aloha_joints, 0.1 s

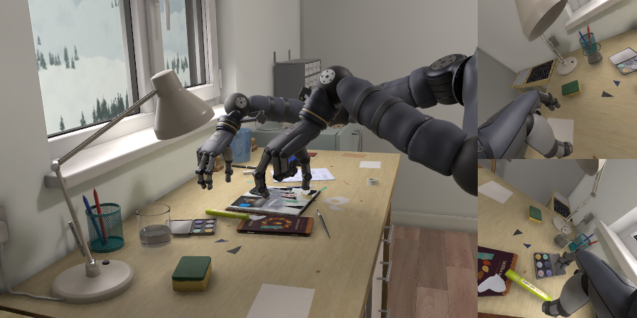R joints 58 51 -42 64 85 -66 -36, 655 -403 108, 4 3 -100, 82 57 5, 71, tips 15 3 124, 24 87 126, 6 91 125, -10 40 66, -21 39 60. L joints 75 6 -65 85 37 -97 63, 600 -42 189, -2 0 -100, -100 0 2, 71, tips 15 -3 124, 24 -87 126, 6 -91 125, -10 -40 67, -21 -39 60. Torso joints 606. Camera 925 795 474, -26 -93 -24, -96 28 -4
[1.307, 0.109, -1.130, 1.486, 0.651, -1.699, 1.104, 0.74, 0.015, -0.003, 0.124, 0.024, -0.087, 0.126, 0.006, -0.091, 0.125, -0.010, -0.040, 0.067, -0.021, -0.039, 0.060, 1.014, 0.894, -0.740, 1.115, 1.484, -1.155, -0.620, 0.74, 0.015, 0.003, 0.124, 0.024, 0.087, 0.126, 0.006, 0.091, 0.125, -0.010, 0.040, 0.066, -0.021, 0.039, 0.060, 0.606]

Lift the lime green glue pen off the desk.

[1.301, 0.120, -1.124, 1.506, 0.658, -1.709, 1.108, 0.51, 0.015, -0.016, 0.124, 0.024, -0.077, 0.126, 0.006, -0.079, 0.125, -0.010, -0.041, 0.067, -0.021, -0.039, 0.060, 1.006, 0.892, -0.740, 1.114, 1.483, -1.147, -0.623, 0.51, 0.015, 0.016, 0.124, 0.024, 0.076, 0.126, 0.006, 0.079, 0.125, -0.010, 0.040, 0.067, -0.021, 0.039, 0.060, 0.606]
